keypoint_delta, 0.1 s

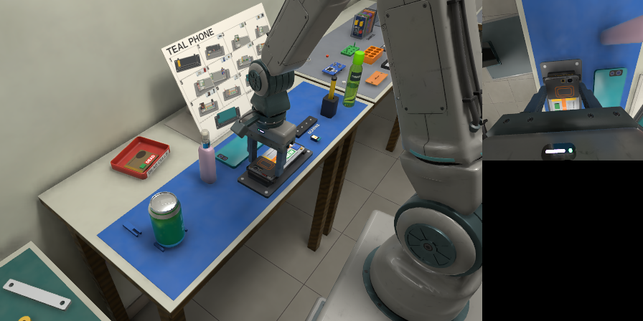R 56 573 633, 0 100 0, -78 0 63, 64. Base. Camera 1359, 0 67 75, 100 0 0

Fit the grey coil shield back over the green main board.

R500493500492500506508500494 B500500500
